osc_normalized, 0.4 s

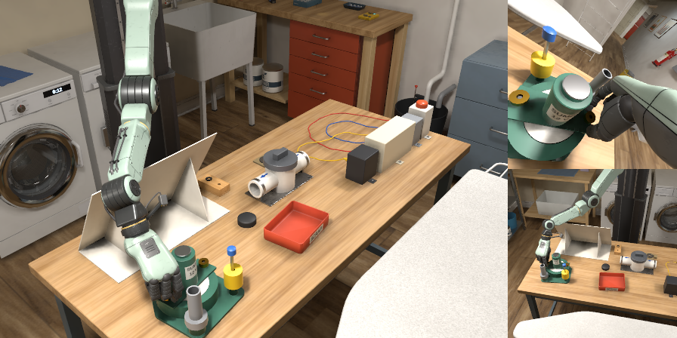R 725 -265 924, -4 -1 -100, 99 13 -4, 13, tips 9 34 149, 32 78 151, 9 53 84, -14 50 76. Base. Camera 1600 -531 1819, -73 43 -53, 51 86 -1

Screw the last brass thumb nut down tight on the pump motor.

[0.000, 0.000, 0.000, 0.000, 0.000, 0.000, 1.00, 0.042, 0.073, -0.004, -0.023, -0.072, -0.016, 0.000, 0.000, 0.000, 0.000, 0.000, 0.000, 0.000, 0.000, 0.000]
